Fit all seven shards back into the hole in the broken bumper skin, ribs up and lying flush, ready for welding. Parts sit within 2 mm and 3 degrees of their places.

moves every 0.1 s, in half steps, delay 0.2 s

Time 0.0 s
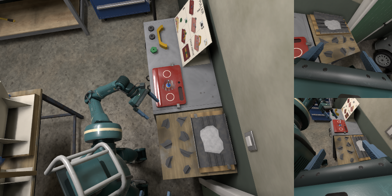C570 R481720226517548586594466501110e484747127 L478758323567552447455472415110e383777349

hold
B500501501
B500504502
B501508504
B501513506
B501517509
B501520511
B502523513
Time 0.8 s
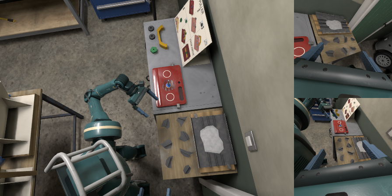C570 R481720230516548586594466502110e485747131 L477758327568552448456472415110e382777352

B502527514
B502530515
B502532517
B502534518
B502536519
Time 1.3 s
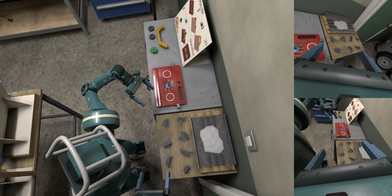C570 R481720247512548587594466506110e490747149 L472758343570552452460472412110e376777364

B502537520
B502537520
B502538520
B502538520
B502537520
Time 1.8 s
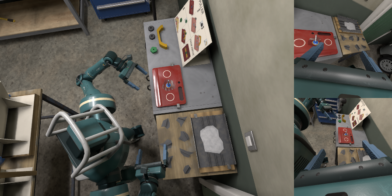C570 R479720273505549587593466513110e495747175 L463758368574552457467472410110e366777381

B502536519
B502534518
B502532517
B502530516
B502527514
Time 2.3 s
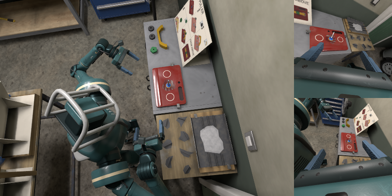C570 R475720298499549587592466520110e498747201 L452758391577552462474472408110e354777397

B501524512
B501521511
B501517509
B501513507
B501509505
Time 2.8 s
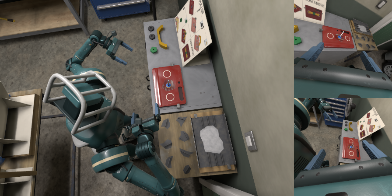C570 R471720315494549587591466525110e499747220 L443758408579552466478472406110e345777409

B501505503
hold
hold
hold
hold
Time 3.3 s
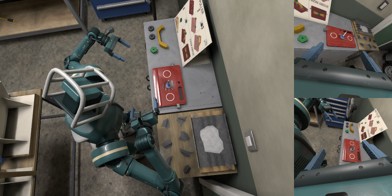C570 R470720321493549587590466526110e499747226 L440758413579552468480472406110e342777412

hold
R520510497498508502460
R542520494498518502460
R564530492496526504460
R578540490494532504460
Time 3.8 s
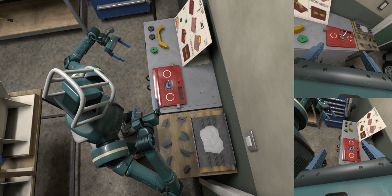C570 R473721320496549587592467523101e499747225 L440758412579552468480472406110e342777412

R591548483494540506460
R601554478494548508460
R605560474494552508460
R605562472496554508467
R601566470497560510500
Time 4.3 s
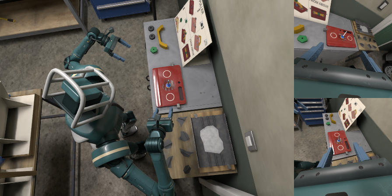C570 R497734316524554581596473490056e491751214 L440758412579552468480472406110e342777412

R594572469497566512500
R582578467499572514500
R570584464501576514500
R552586457501578514500
R533588448503578514500
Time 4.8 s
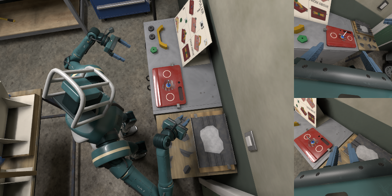C570 R522754308558561554576483437028e487756211 L440758412579552468480472406110e342777412

R517586437505580514500
R500586428507578512500e493530510
R486582421509574512500e489504489
R473576415509570510500e489484477
R468566420506560508500e489480475
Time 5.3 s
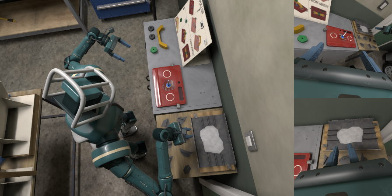C570 R528778291573568507516493402028e487766216 L440758412579552468480472406110e342777412

R468556432506550508500e489480479
R475544447504540506500e493484484
R482532459504532504500e495486490
R488526471504524504500e496494492
R493520480502518502500e500496496
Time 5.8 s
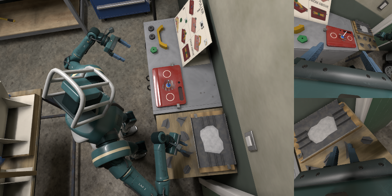C570 R520793273565573478469499405028e484761210 L440758412579552468480472406110e342777412

R497512488500510502500
hold
hold
hold
R504516502
R510534499502502500500
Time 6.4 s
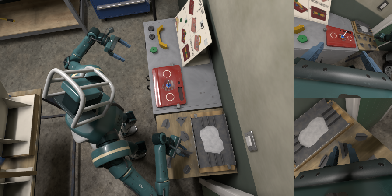C570 R519797268561574472458500409028e483760209 L440758412579552468480472406110e342777412

R516548499
R518552499
R514548499
R510544497
R506534498
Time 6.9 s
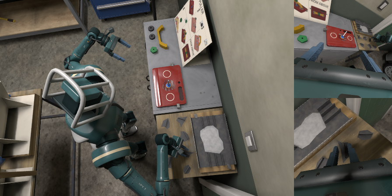C570 R523808268561574471457500410028e482763209 L440758412579552468480472406110e342777412

R504524498
R502512500
hold
hold
R500498500500500500472
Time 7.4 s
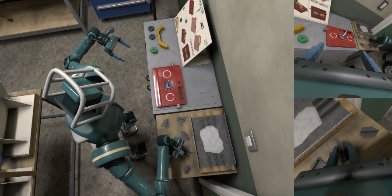C570 R524815268561574472457500410028e481765209 L440758412579552468480472406110e342777412

hold
R500500500
hold
hold
hold
hold
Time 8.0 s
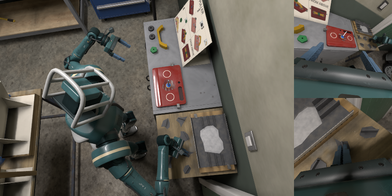C570 R524814268561574472457500410003e481765209 L440758412579552468480472406110e342777412

hold
R500478500
R502454500
R508434502500490500500
R516424503500476500500
R529440508500452500500
R541466514500430500500
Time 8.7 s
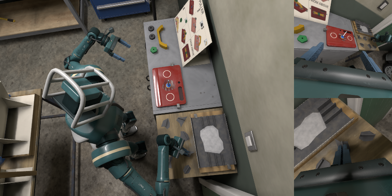C570 R525806268562574474460500408003e481762208 L440758412579552468480472406110e342777412

R545484518500420500500
R545494518502418500500
R541500516502422500500
R537502512502426500500
R533500510502434500500
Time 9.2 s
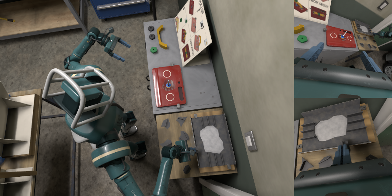C570 R535797272565575513520500402003e471746195 L440758412579552468480472406110e342777412

R531500508502442500500
R526500507500446498500
R526500507500446498500
R524502507500444500500
R524502505500444500500
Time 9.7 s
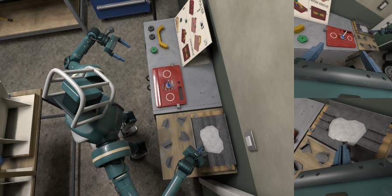C570 R544797274546575548572500431003e468742193 L440758412579552468480472406110e342777412

R526504505500438500500e546528536
R528506504502432500500e559536551
R524510505502436498500e557534555
R520514503500448498500
R512516501500466500500
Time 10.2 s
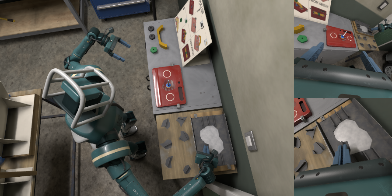C570 R551797276513574566598501480003e479749201 L440758412579552468480472406110e342777412

R506518500500484500500
R502514498500494498500
hold
R502502500
R502502500498500500500
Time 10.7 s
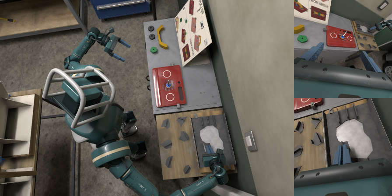C570 R554801276494574567600500508003e487754210 L440758412579552468480472406110e342777412

hold
hold
R497500518
R496502534502502500500
R498506538
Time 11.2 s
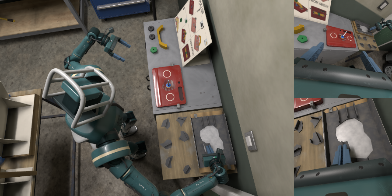C570 R554801276494574567600500509003e487754211 L440758412579552468480472406110e342777412

R498510528
R499514516
R500516504
R500518500
R500520500
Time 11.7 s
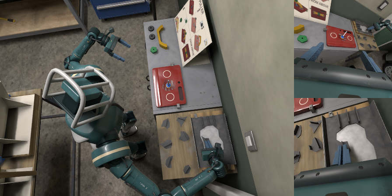C570 R553803284495574567600500508003e489756213 L440758412579552468480472406110e342777412

R500520500
R500516500
R498512500
hold
R498504498
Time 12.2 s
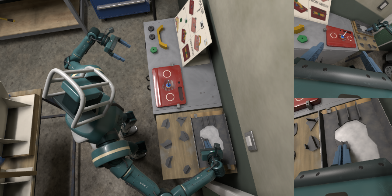C570 R553808284495574568600500508003e489758214 L440758412579552468480472406110e342777412

R498502498
R498504498
hold
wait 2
R498500498500500500525
hold
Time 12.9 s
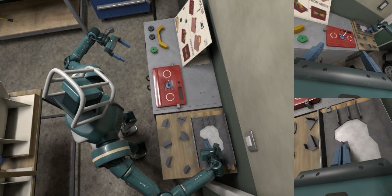C570 R553809284495574567600500508003e488758214 L440758412579552468480472406110e342777412

hold
hold
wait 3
R500498502
hold
R500498500
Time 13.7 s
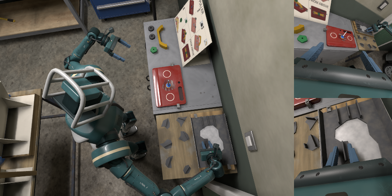C570 R553809283495574567600500508028e488758213 L440758412579552468480472406110e342777412

R500496500
R500484500
R498470498
R486452493498504500500
R471440484498508500500
